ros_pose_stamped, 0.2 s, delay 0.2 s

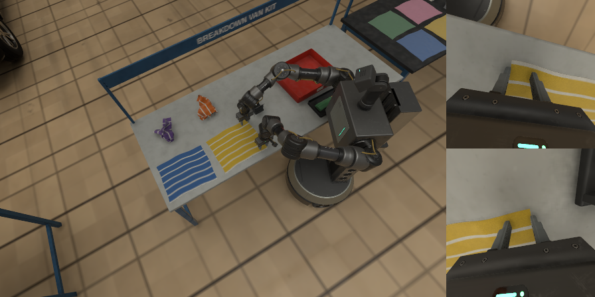R 652 -174 14, 0 0 -100, -87 -49 0, 40. L 541 21 14, 0 0 -100, 87 50 0, 40. Base. Camera 682 727 1407, 8 -45 -89, -100 0 -9
right_pose: {position: {x: 0.6523, y: -0.1738, z: 0.0136}, orientation: {x: 0.864, y: -0.503, z: 0.000, w: 0.001}}
right_gripper: {position: 0.0404}
left_pose: {position: {x: 0.5405, y: 0.0206, z: 0.0136}, orientation: {x: 0.502, y: 0.865, z: 0.000, w: 0.001}}
left_gripper: {position: 0.0405}
base: {forward: 0.0000, left: 0.0000, turn_left: 0.000}

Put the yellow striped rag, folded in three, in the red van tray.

right_pose: {position: {x: 0.6513, y: -0.1749, z: 0.0103}, orientation: {x: 0.864, y: -0.503, z: 0.000, w: 0.000}}
right_gripper: {position: 0.0374}
left_pose: {position: {x: 0.5390, y: 0.0196, z: 0.0109}, orientation: {x: 0.502, y: 0.865, z: -0.001, w: 0.000}}
left_gripper: {position: 0.0375}
base: {forward: 0.0002, left: 0.0000, turn_left: 0.000}
